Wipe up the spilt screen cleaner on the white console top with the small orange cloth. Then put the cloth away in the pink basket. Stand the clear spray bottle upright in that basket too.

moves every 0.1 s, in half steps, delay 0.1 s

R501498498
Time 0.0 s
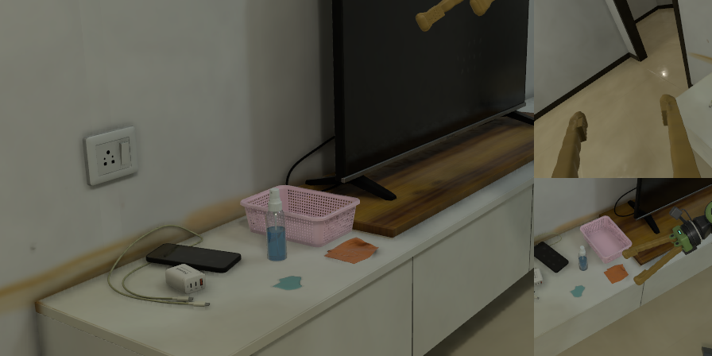C516 R560525542428541444449525583096e670390550

R499504502
R495514509503498499500
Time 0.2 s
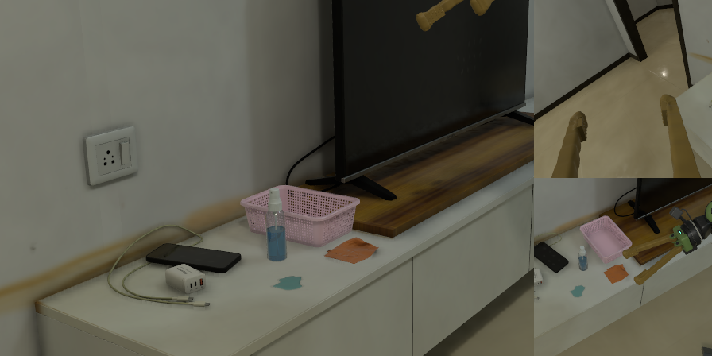C516 R560526543428541444449525582096e669390550

R489530524504496500500
R485546540505496498496
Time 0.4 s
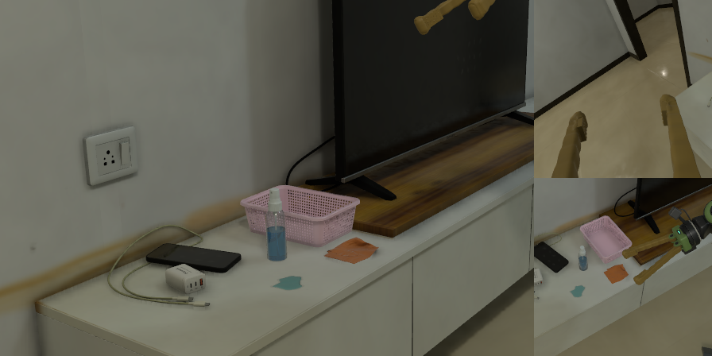C516 R559529545429541443448523582096e666392552

R478564556507496499500
R478572561510494499500
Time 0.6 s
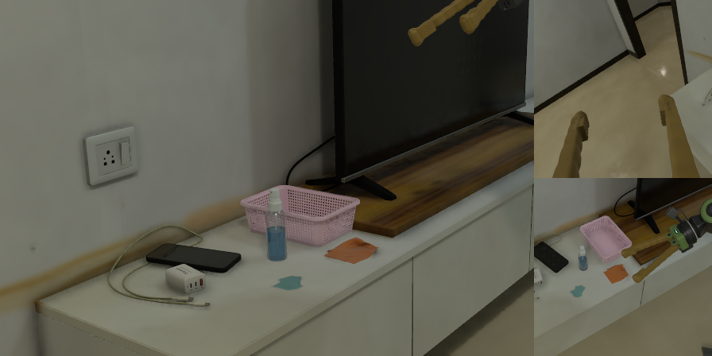C516 R557535551430543443447521582092e659396558

R475578566510492499500
R475578566510492499496
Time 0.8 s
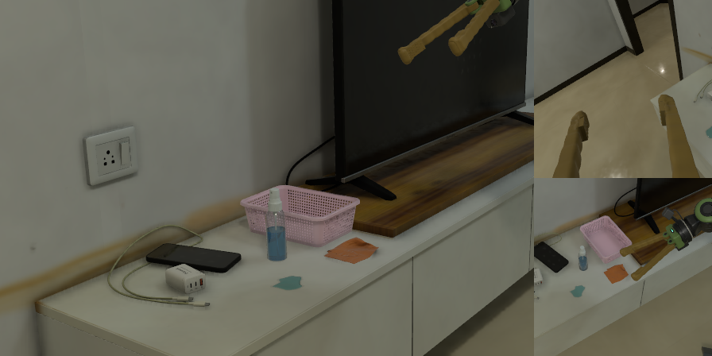C516 R554544558431545443444519581092e651402565

R474580568510492499500
R475578566510494499497
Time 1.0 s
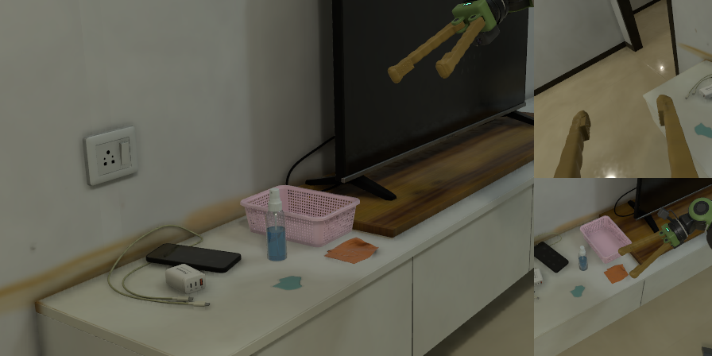C516 R551553566433546442442516580088e644409572

R475580566511494497500
R477580565511494497500
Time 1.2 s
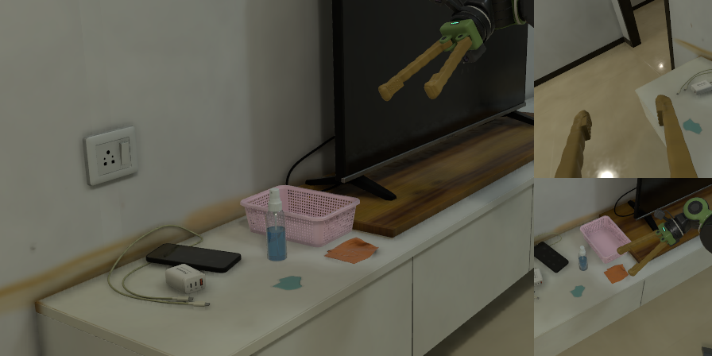C516 R549561573434548442440514579085e639416579

R476582567510494499500
R477582565510494499496
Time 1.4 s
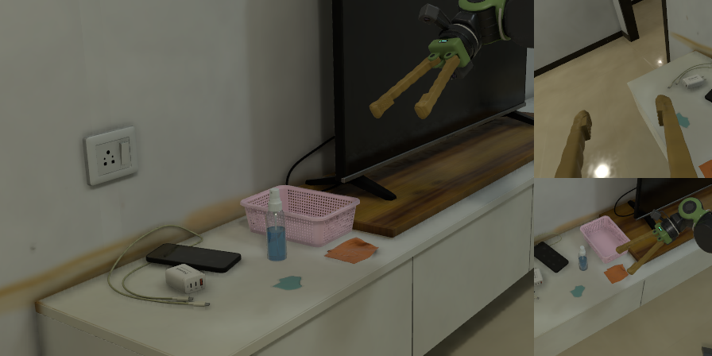C516 R546570580436550442438511578085e634423585

R477584565510496499500
R480582564510496499500
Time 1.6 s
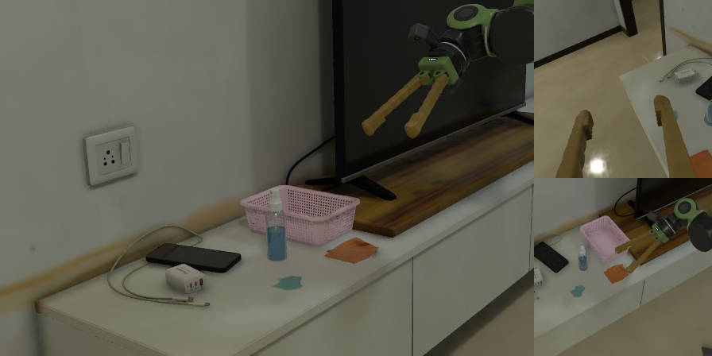C516 R544580587437552442437509577081e630431591

R480582564510496499500
R480584564509496500496
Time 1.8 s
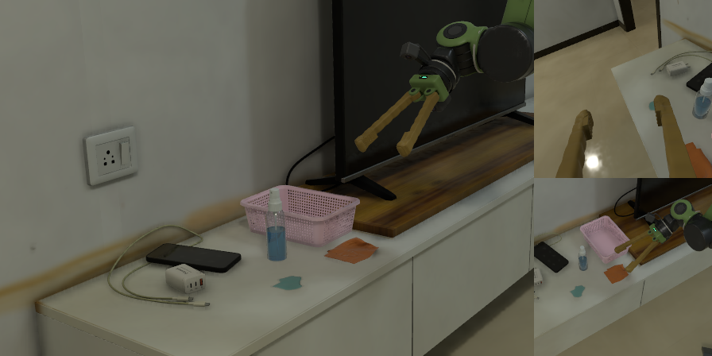C516 R542588594438554443436507576081e627439596

R479586566509496500500
R481584563510496499500
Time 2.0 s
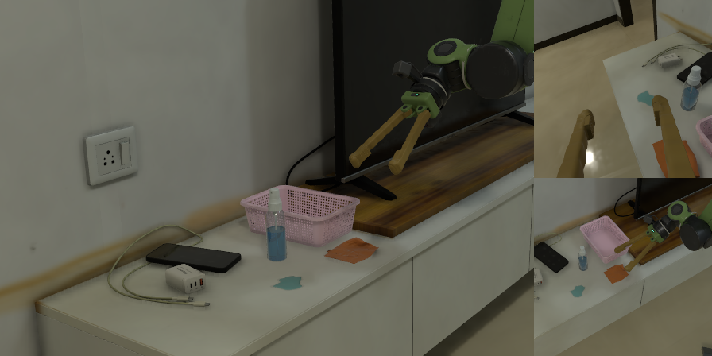C516 R540598601439555443434504575077e625448601

R483580559510498499500
R484572553507498499500
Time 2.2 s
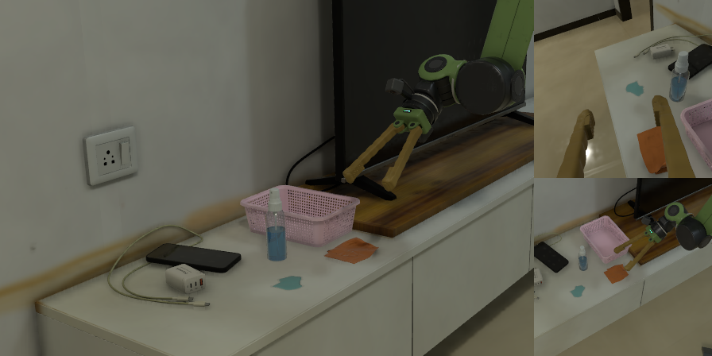C516 R538607608440557444433502574077e623456605

R487554543
R491536529504500500497
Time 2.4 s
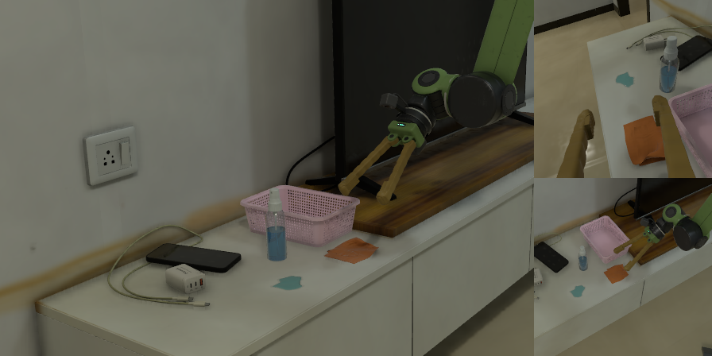C516 R536614613440558444433501574077e622463608

R496516511504500500500
hold
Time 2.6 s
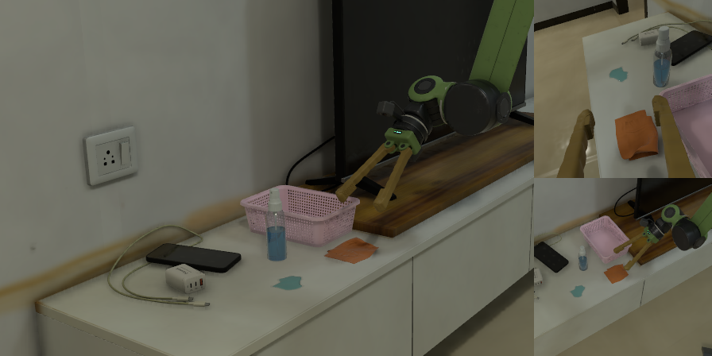C516 R536616615440558445433500574075e622465609

R500500500
hold
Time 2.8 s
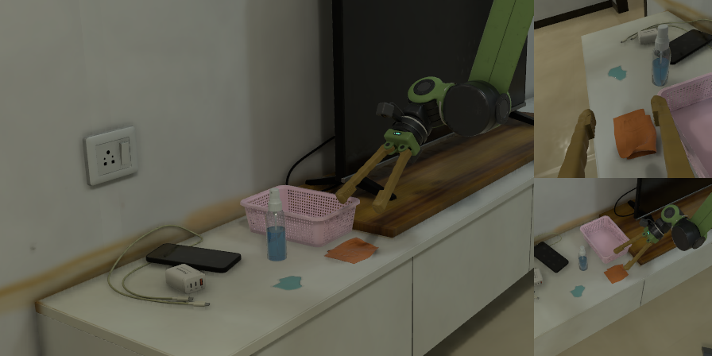C516 R536616615440559445433500574074e622465609

hold
hold
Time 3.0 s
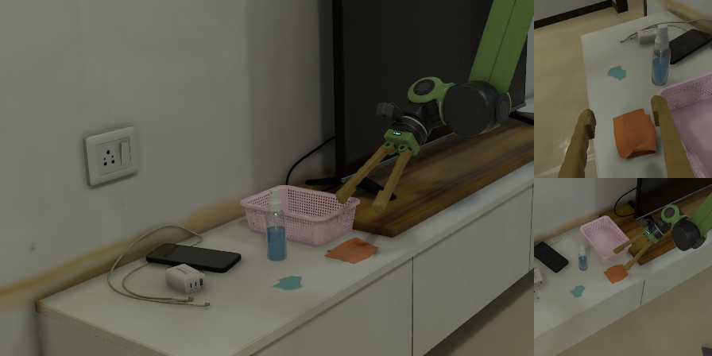C516 R536616615440559446433500574074e622465609

hold
hold
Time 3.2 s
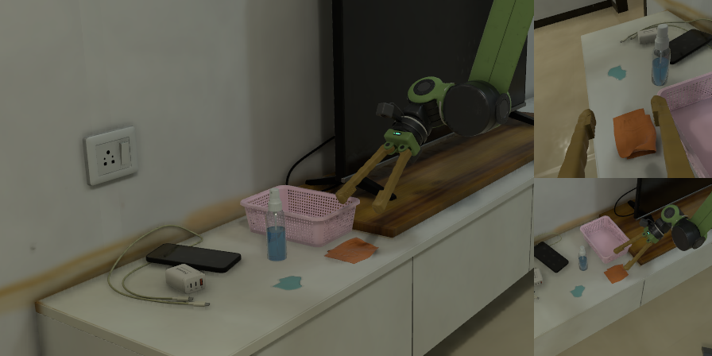C516 R536616615440559446433500574074e622465609

R501496498
hold
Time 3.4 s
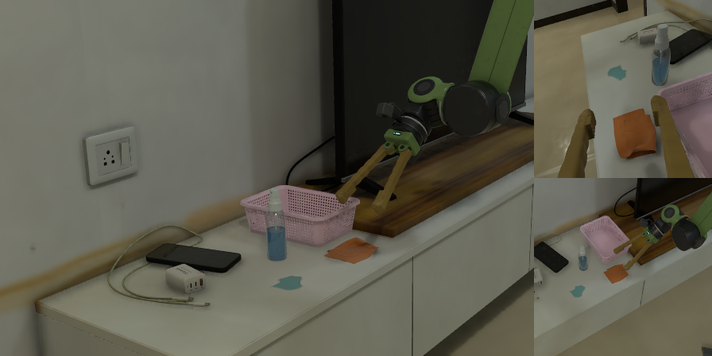C516 R536616615440559446433500574074e622464609

R499498497
hold
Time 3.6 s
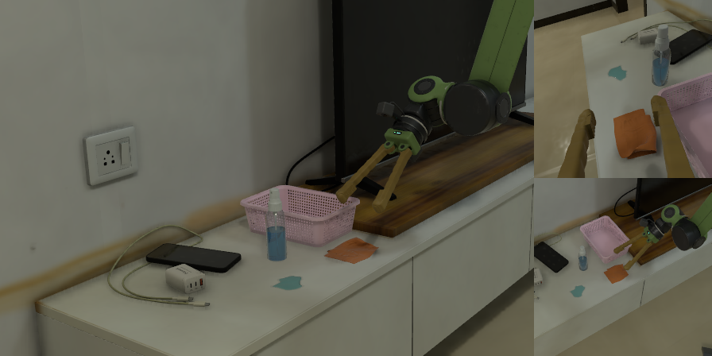C516 R536616615440559446433500574074e622464609

hold
R501500498500500500495
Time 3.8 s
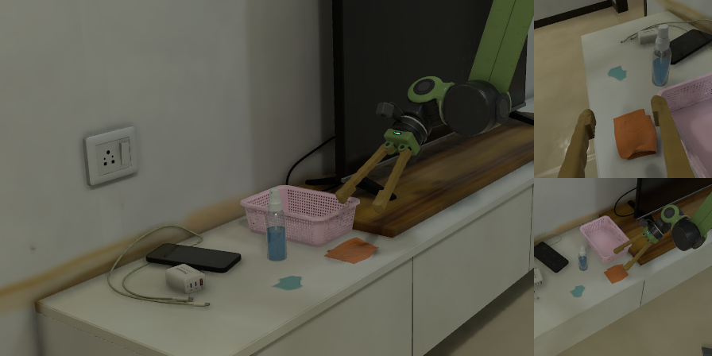C516 R536616615440559446433500574074e622464609

R503506495500498500500
R506514490500498500478
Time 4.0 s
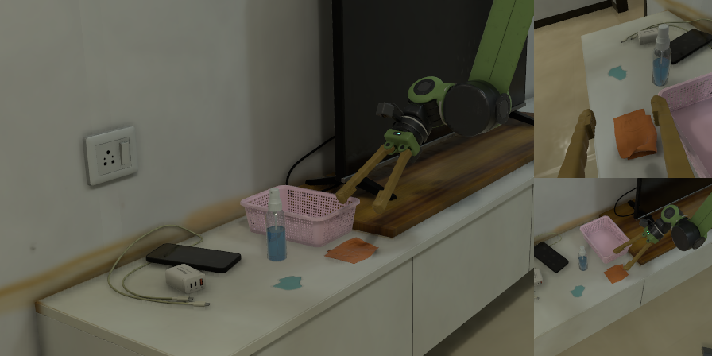C516 R536616614440559445432500574074e622465609

R505530487500498500500
R500544488500498500478
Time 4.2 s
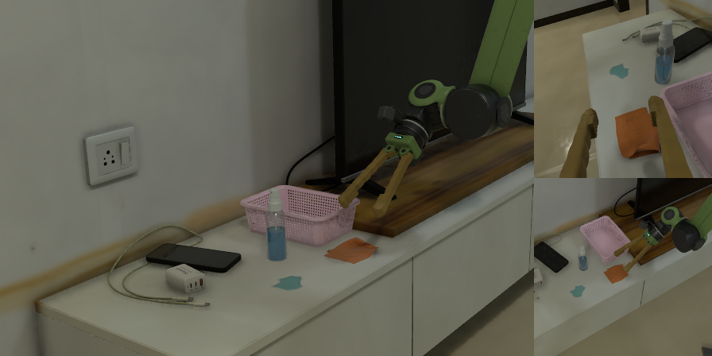C516 R537619613441559445432500573060e621468609

R490554497
R482554504
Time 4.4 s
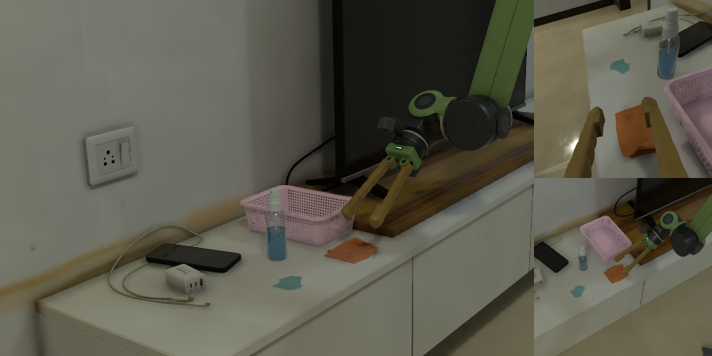C516 R536625612441558444431500573046e619473610

R480550507501502498500
R484540505
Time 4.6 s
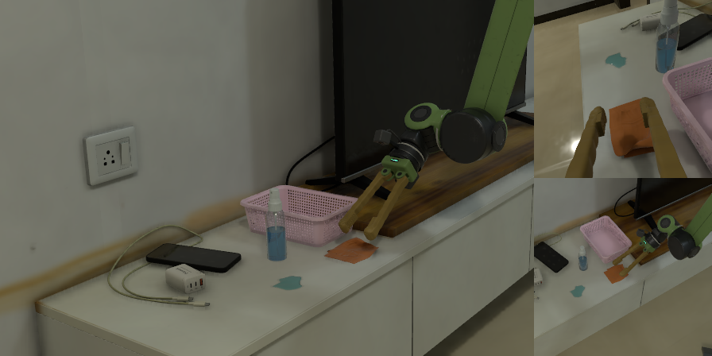C516 R533631613441559445432500573046e618479610

R490532501
R494524499
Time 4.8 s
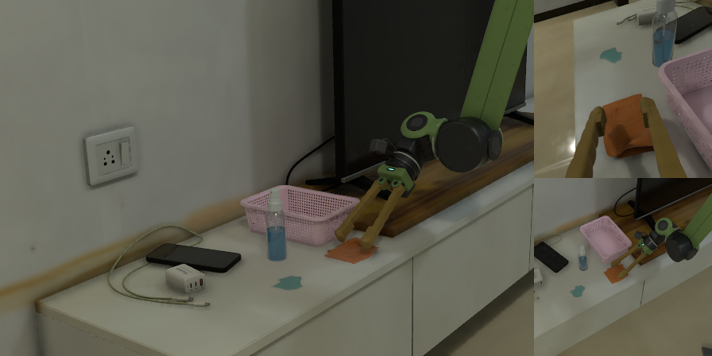C516 R532635614441559445432500573046e617483611

R497514498
R499508497
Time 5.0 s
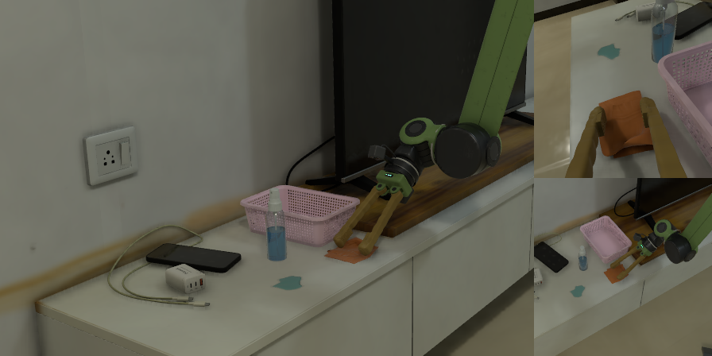C516 R532637613441559445432500573046e616484611

R499504497
hold
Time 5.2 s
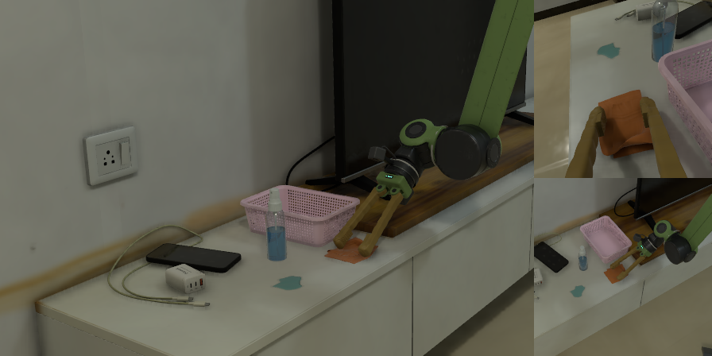C516 R532637613441559445432500573046e616484611

hold
hold
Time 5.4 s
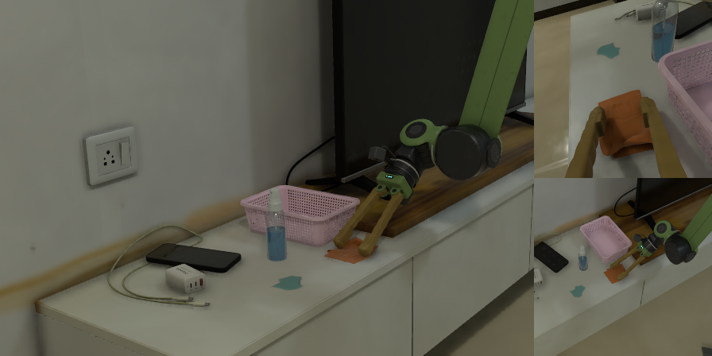C516 R532637613440559445432499573046e616484611

R499504497500500500490
hold
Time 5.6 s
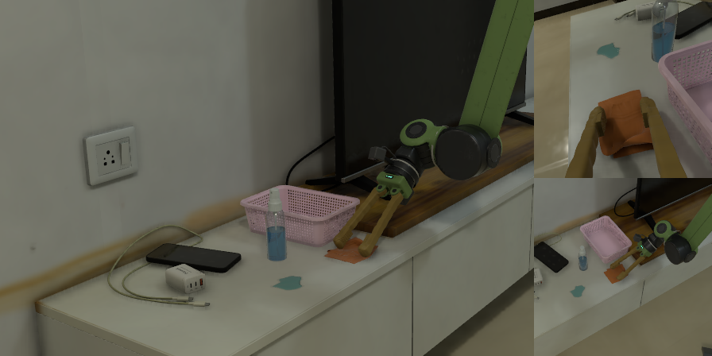C516 R532637613440559446432499573046e616484611

hold
hold
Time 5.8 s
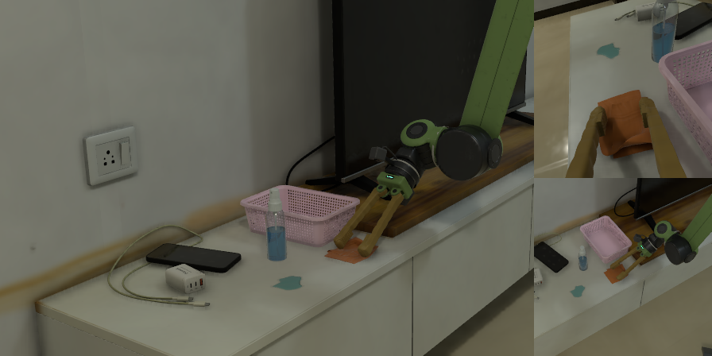C516 R532637613440559446432499573038e616485611

hold
hold
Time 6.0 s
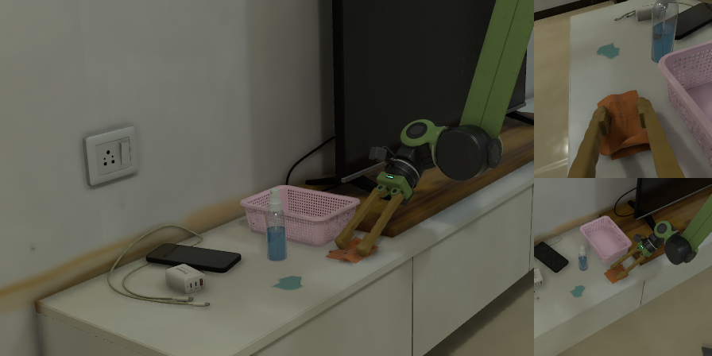C516 R532637613440559446432499573036e616485611

R501504498499500497490
hold
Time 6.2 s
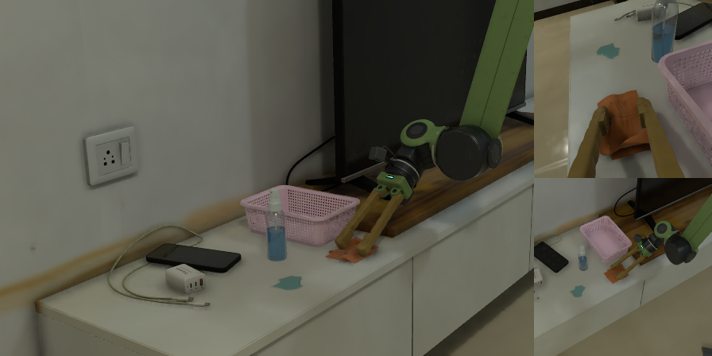C516 R532637613440559446432499573032e616484611

hold
hold
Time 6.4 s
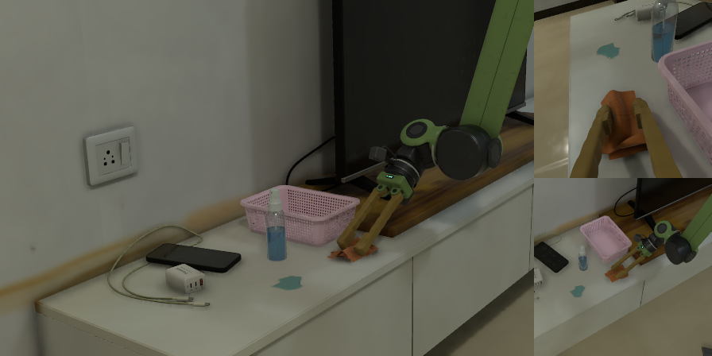C516 R532637613440559446432499574027e616484611

R501504498498500499491
hold
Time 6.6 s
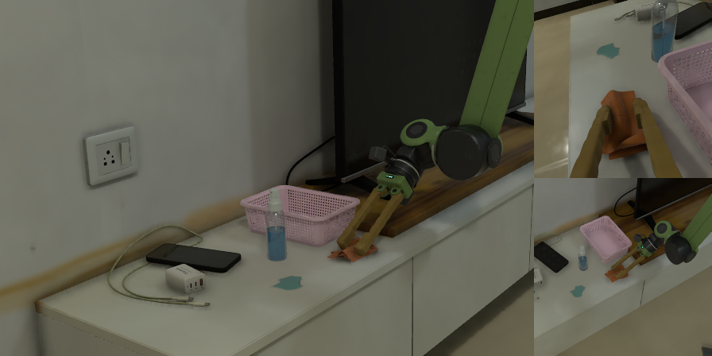C516 R532637613440558445432499574023e617485611

hold
hold
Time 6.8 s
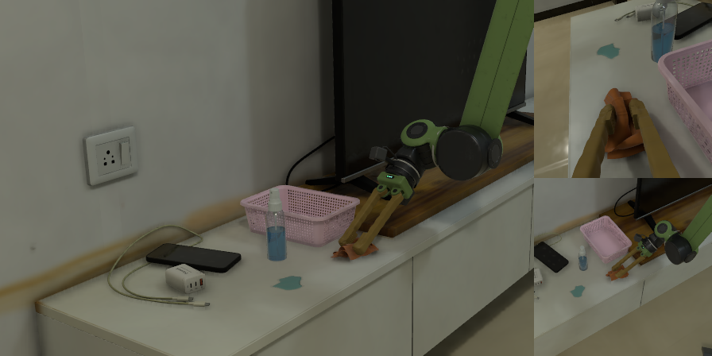C516 R532637614440558445432499574018e617485611

R499504497501500498491
hold
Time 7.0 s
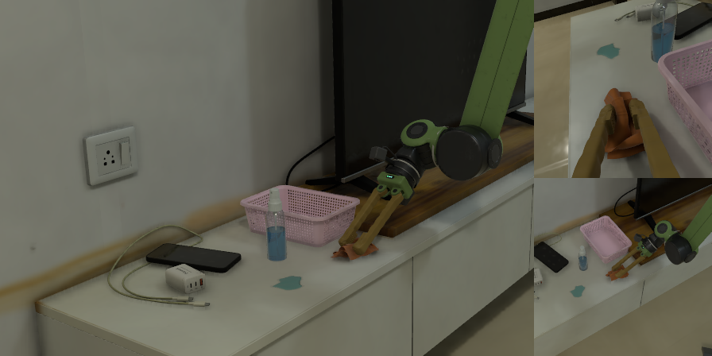C516 R532637614440558445432499574014e617485611

R501504498
hold
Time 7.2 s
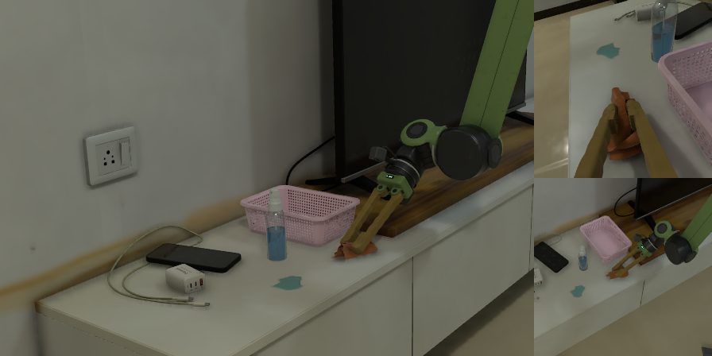C516 R532637614440559446432499574009e616484611

R501504498499500497495
R500504500499500497495
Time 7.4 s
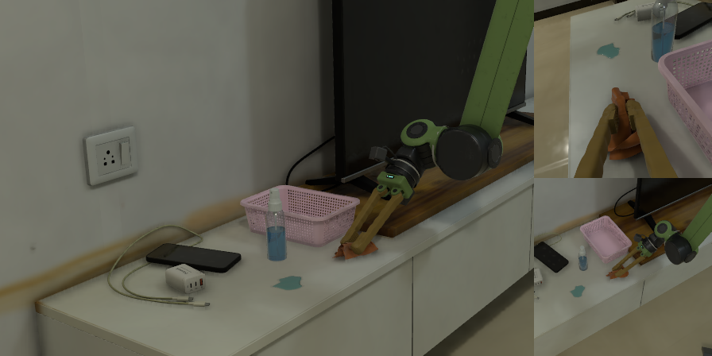C516 R532637614440559445432500574007e617484611

hold
R501504498500500500500
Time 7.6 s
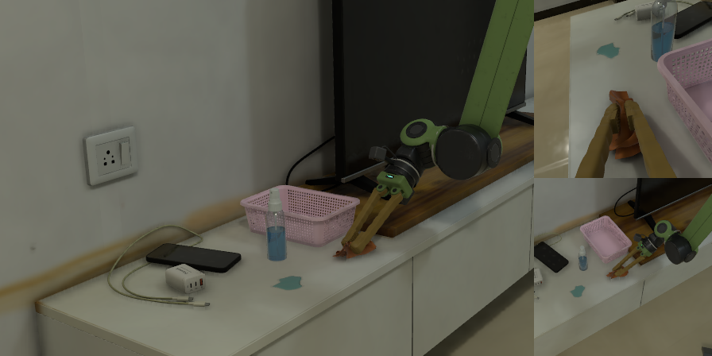C516 R532637614440559445432500574004e617484611

hold
hold
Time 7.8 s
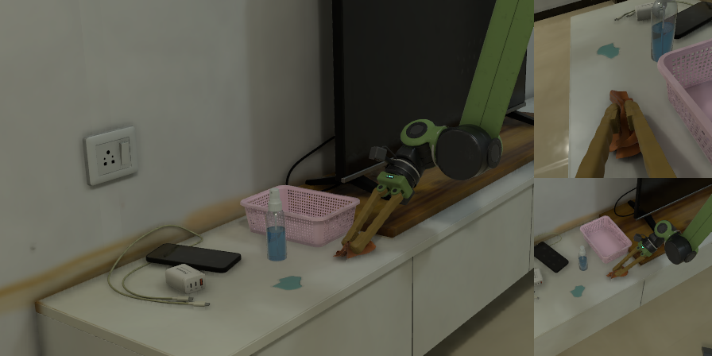C516 R532637614440558445432500574004e617485611

R499504497501500498490
hold
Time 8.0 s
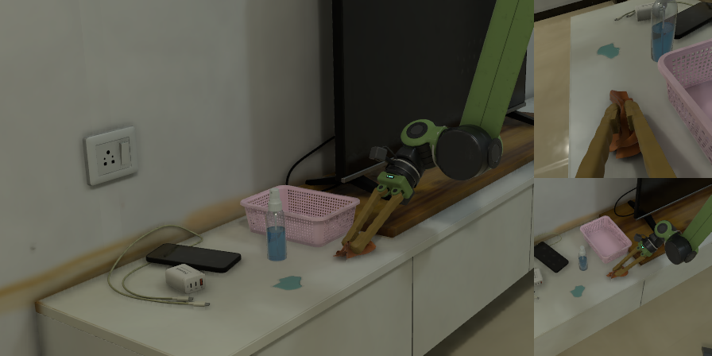C516 R532637614440559445432500574003e617484611

hold
hold
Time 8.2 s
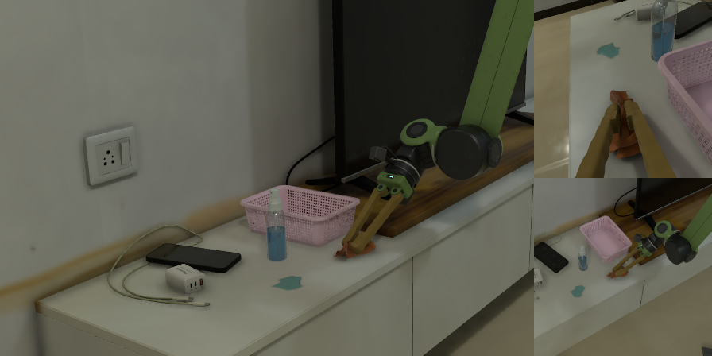C516 R532637614440559445432500574003e617484611

hold
R500498500
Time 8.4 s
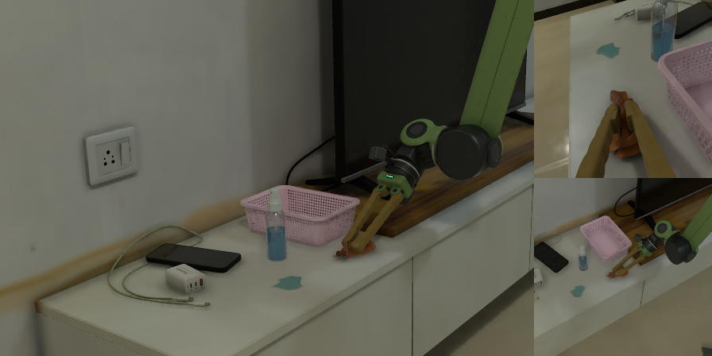C516 R532637614440559445432500574003e617484611

R499490497
R493476487
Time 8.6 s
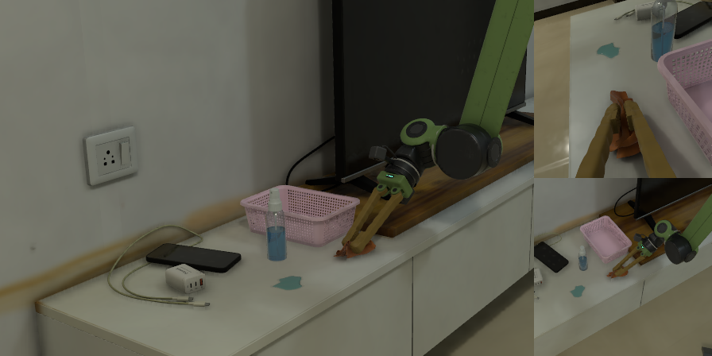C516 R532636614441559445432500574003e617484611

R488464477501502498500
R480464466505502496500
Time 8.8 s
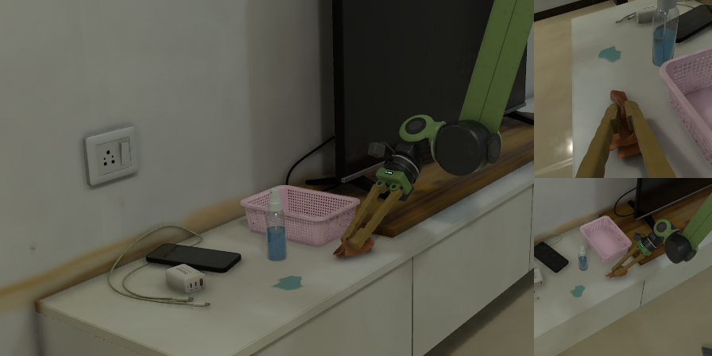C516 R531632611441560446433500574003e616480609

R475472459505502496500
R479482463505502496500
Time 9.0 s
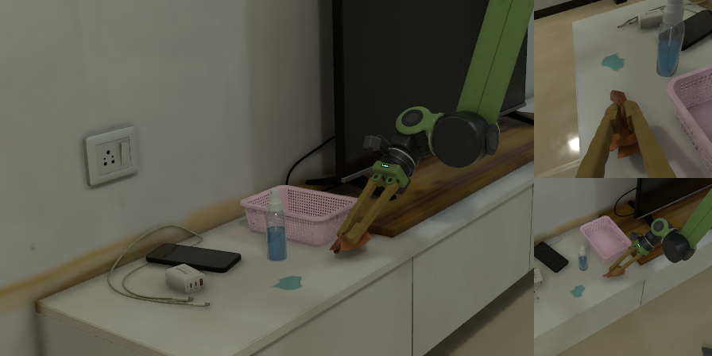C516 R528629607442562447433500574003e614475605

R487492474
hold
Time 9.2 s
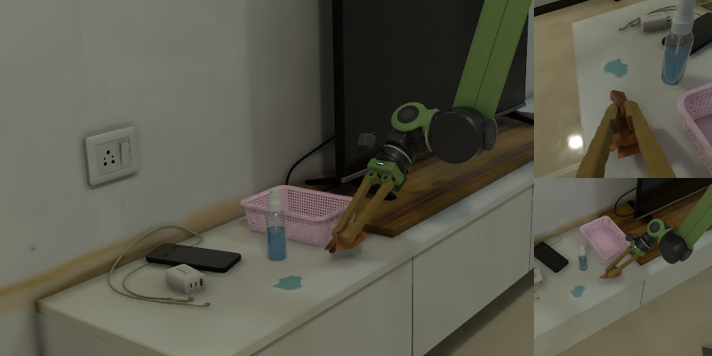C516 R527628604442563448433500575003e613474602

R497500496
hold
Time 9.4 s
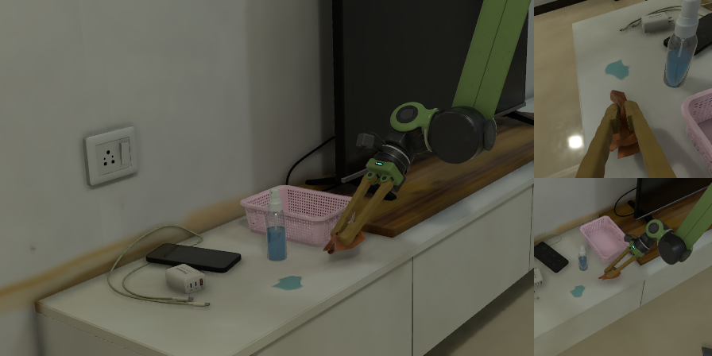C516 R526629604442563448433500575003e613474602

hold
hold
